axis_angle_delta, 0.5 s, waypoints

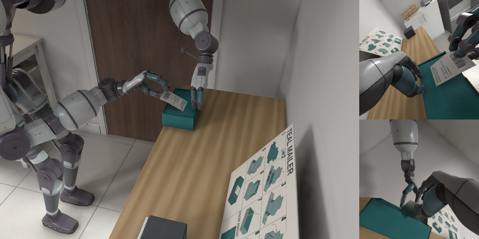R 603 118 921, 92 -1 -38, 38 -1 92, 24, tips 21 36 153, 30 81 154, 5 81 154. L 754 119 886, 1 0 -100, -13 99 0, 24, tips 21 -36 154, 30 -81 154, 6 -80 154. Base. Camera 938 -922 1593, -19 77 -60, 97 25 2

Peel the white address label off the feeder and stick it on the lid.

right position: -6.4 -6.0 3.8; rotation: 0.30 -0.49 -0.82 0.1; gripper: 7.6; thumb: 0.1 -3.3 -0.2; index: 0.0 2.2 0.0; middle: 0.0 2.2 0.0
left position: -2.1 0.1 0.8; rotation: -0.82 -0.43 -0.38 0.3; gripper: 2.5; thumb: -0.2 0.1 -0.1; index: 0.0 0.0 0.0; middle: 0.0 0.0 0.0
base: 0.0 0.0 0.0
